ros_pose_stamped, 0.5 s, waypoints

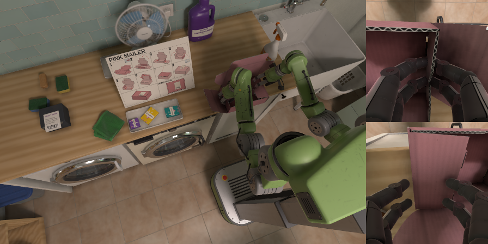R 514 -94 993, 22 19 -96, -1 98 19, 56, tips 18 -35 147, 18 37 146, -18 34 147, -18 -34 147. L 508 112 931, 8 7 -99, 3 100 7, 0, tips 18 9 146, 18 -5 145, -18 -4 145, -18 9 146. Base. Camera 64 549 2021, 34 -14 -93, -34 -94 2
right_pose: {position: {x: 0.5142, y: -0.0944, z: 0.9928}, orientation: {x: 0.007, y: 0.989, z: 0.096, w: 0.113}}
right_gripper: {position: 0.0558}
right_thumb: {thumb_x: 0.0183, thumb_y: -0.0345, thumb_z: 0.1468}
right_index: {index_x: 0.0184, index_y: 0.0373, index_z: 0.1459}
right_middle: {middle_x: -0.0184, middle_y: 0.0340, middle_z: 0.1467}
right_ring: {ring_x: -0.0184, ring_y: -0.0339, ring_z: 0.1468}
left_pose: {position: {x: 0.5077, y: 0.1117, z: 0.9309}, orientation: {x: 0.017, y: 0.999, z: 0.033, w: 0.040}}
left_gripper: {position: 0.0000}
left_thumb: {thumb_x: 0.0178, thumb_y: 0.0088, thumb_z: 0.1458}
left_index: {index_x: 0.0184, index_y: -0.0050, index_z: 0.1453}
left_middle: {middle_x: -0.0184, middle_y: -0.0044, middle_z: 0.1451}
left_ring: {ring_x: -0.0184, ring_y: 0.0094, ring_z: 0.1455}
base: {forward: 0.0000, left: 0.0000, turn_left: 0.000}

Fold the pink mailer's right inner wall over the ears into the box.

right_pose: {position: {x: 0.5149, y: -0.0925, z: 0.9748}, orientation: {x: 0.003, y: 0.986, z: 0.122, w: 0.114}}
right_gripper: {position: 0.0637}
right_thumb: {thumb_x: 0.0183, thumb_y: -0.0368, thumb_z: 0.1468}
right_index: {index_x: 0.0184, index_y: 0.0404, index_z: 0.1465}
right_middle: {middle_x: -0.0184, middle_y: 0.0366, middle_z: 0.1467}
right_ring: {ring_x: -0.0184, ring_y: -0.0367, ring_z: 0.1469}
left_pose: {position: {x: 0.5055, y: 0.1131, z: 0.9241}, orientation: {x: 0.014, y: 0.999, z: 0.037, w: 0.036}}
left_gripper: {position: 0.0005}
left_thumb: {thumb_x: 0.0188, thumb_y: -0.0022, thumb_z: 0.1408}
left_index: {index_x: 0.0174, index_y: 0.0053, index_z: 0.1409}
left_middle: {middle_x: -0.0194, middle_y: 0.0058, middle_z: 0.1409}
left_ring: {ring_x: -0.0194, ring_y: -0.0046, ring_z: 0.1395}
base: {forward: 0.0000, left: 0.0002, turn_left: 0.000}
